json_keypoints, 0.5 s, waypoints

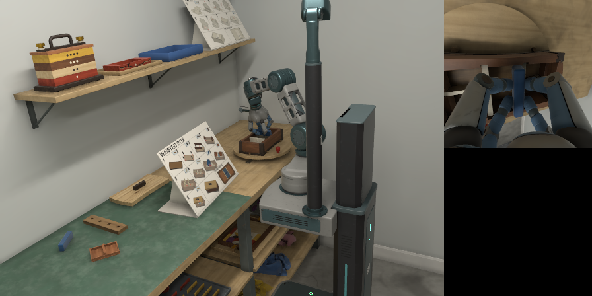R 442 -469 111, 1 -36 -93, -71 -66 25, 29, tips 0 -23 157, 26 0 156, 0 25 156, -24 0 157. Base. Camera -485 1410 817, 50 -79 -35, -86 -51 -9
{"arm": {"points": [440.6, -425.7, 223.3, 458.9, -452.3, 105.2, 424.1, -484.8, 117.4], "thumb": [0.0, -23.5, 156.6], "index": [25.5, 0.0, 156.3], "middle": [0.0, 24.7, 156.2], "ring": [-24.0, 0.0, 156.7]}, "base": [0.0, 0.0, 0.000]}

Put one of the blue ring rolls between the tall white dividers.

{"arm": {"points": [441.5, -425.5, 211.3, 453.8, -457.5, 94.9, 428.9, -480.1, 103.7], "thumb": [0.0, -17.5, 154.1], "index": [16.5, -1.0, 152.3], "middle": [-1.0, 15.7, 153.2], "ring": [-13.0, -1.0, 151.7]}}
